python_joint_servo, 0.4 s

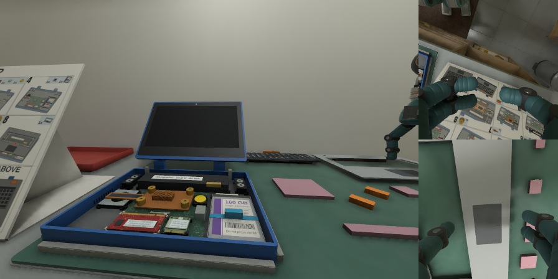R joints 90 115 -87 89 110 -74 -168, 376 -607 53, -4 1 -100, -94 33 5, 87, tips 0 -53 146, 12 51 147, -12 51 147. L joints 108 104 -52 119 118 -108 -42, 371 342 250, 0 1 -100, 1 100 1, 24, tips 0 22 129, 12 -20 131, -12 -20 130. Torso joints 402. Base. Camera 188 -24 165, 95 -25 -18, -25 -97 0
right.servo_j([1.571, 2.002, -1.517, 1.557, 1.927, -1.290, -2.935])
right.gripper.move(0.087)
right.move_thumb(0.000, -0.053, 0.146)
right.move_index(0.012, 0.051, 0.147)
right.move_middle(-0.012, 0.051, 0.147)
left.servo_j([1.890, 1.806, -0.912, 2.074, 2.068, -1.877, -0.735])
left.gripper.move(0.024)
left.move_thumb(0.000, 0.022, 0.129)
left.move_index(0.012, -0.020, 0.131)
left.move_middle(-0.012, -0.020, 0.130)
torso.move(0.402)
base.move(0.000, 0.000, 0.000)

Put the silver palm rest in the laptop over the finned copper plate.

right.servo_j([1.538, 1.972, -1.541, 1.559, 1.928, -1.227, -2.918])
right.gripper.move(0.088)
right.move_index(0.012, 0.052, 0.147)
right.move_middle(-0.012, 0.052, 0.147)
left.move_middle(-0.012, -0.020, 0.131)
